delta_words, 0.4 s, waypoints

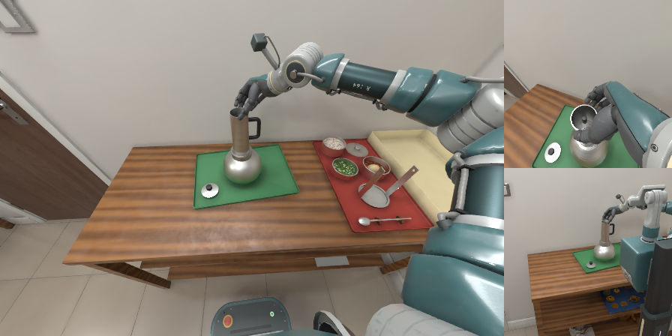R -38 274 488, -61 78 -12, -17 2 99, 58, tips 16 4 124, 21 78 126, 4 77 126, -12 69 121, -28 72 109. Camera 1363, 0 75 66, 100 0 0

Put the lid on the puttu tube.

R left 39 up 51 near 37 cw 6 tipright 2 open 23t499493500i500515500m500516500r500522501l500523498
